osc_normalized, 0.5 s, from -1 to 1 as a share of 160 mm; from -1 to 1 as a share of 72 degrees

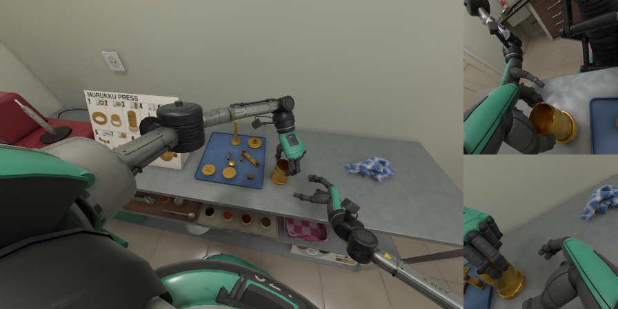R 455 -94 53, 36 79 -49, 91 -42 0, 83, tips 15 -2 125, 24 96 125, 6 96 125, -10 40 66, -21 39 60. L 494 -3 85, 0 -1 -100, 69 72 -1, 49, tips 16 -15 124, 24 -80 125, 6 -78 125, -10 -43 56, -22 -42 51. Base. Head 23 46. Camera 101 31 561, 59 27 -76, 39 -92 -3

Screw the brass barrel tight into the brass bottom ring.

[0.000, 0.000, 0.000, 0.000, 0.000, 0.000, -0.74, 0.000, 0.000, 0.000, 0.000, 0.000, 0.000, 0.000, 0.000, 0.000, 0.000, 0.000, 0.000, 0.000, 0.000, 0.000, -0.001, -0.001, 0.012, -0.002, -0.004, -0.036, 0.28, -0.011, 0.036, 0.011, -0.003, -0.023, 0.005, 0.000, -0.026, 0.005, 0.000, 0.000, 0.000, 0.000, 0.000, 0.000, 0.000, 0.000, 0.000, 0.000, 0.000]
